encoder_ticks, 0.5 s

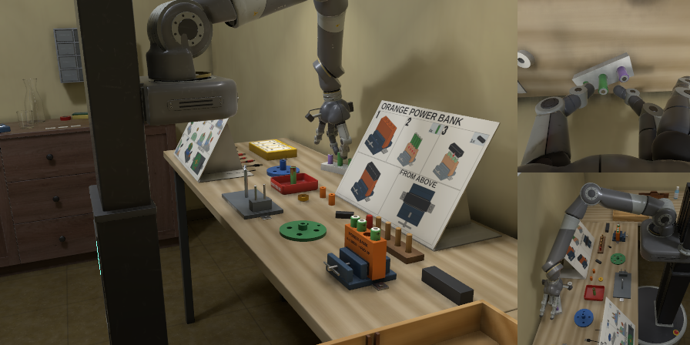R joints -4 67 40 85 -78 50 -27, 643 314 875, 17 2 -99, 9 100 3, 33, tips 0 -29 176, 30 123 159, 0 28 179, -30 122 159. Torso joints 886. Camera -176 -1085 1259, 34 90 -27, 93 -36 -3
2006,2814,2503,3010,1161,2622,1741,33,0,-29,176,30,123,159,0,28,179,-30,122,159,886

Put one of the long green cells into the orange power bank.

2004,2819,2500,3008,1158,2617,1745,21,0,-23,176,30,125,157,0,21,179,-30,125,157,886
